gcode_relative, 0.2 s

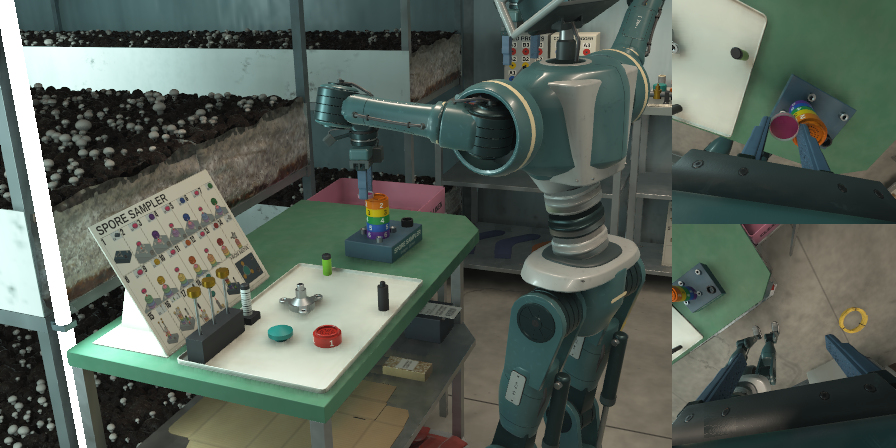R 354 -325 1315, 0 0 -100, 0 -100 0, 110. L 501 109 1040, 0 0 -100, 51 -86 0, 38. Base. Camera -866 1485 1653, 69 -64 -34, -69 -72 -6

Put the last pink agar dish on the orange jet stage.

T2 G91 G1 X6.2 Y-30.3 Z5.0 A0.2 B0.1 C0.5 S35.4
